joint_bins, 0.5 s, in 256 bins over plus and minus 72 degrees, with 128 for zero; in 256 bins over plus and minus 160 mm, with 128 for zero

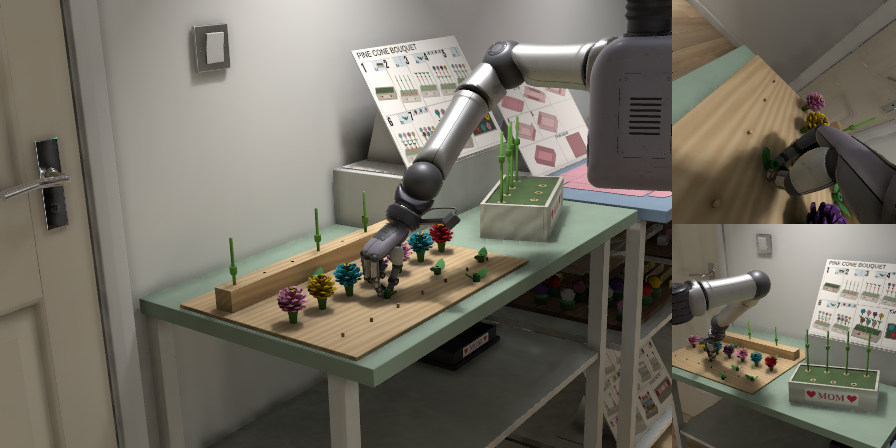R joints 94 35 50 104 -127 -19 43, 465 -9 782, 0 0 -100, 59 81 0, 1, tips 13 29 104, 13 47 105, 5 37 60, -8 34 53. Torso joints 768. Base. Camera -15 1337 1311, 37 -89 -27, -93 -38 -5

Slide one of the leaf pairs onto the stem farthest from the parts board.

128 128 128 128 128 128 128 0 129 128 128 128 128 128 128 128 124 128 128 126 128 128 128 128
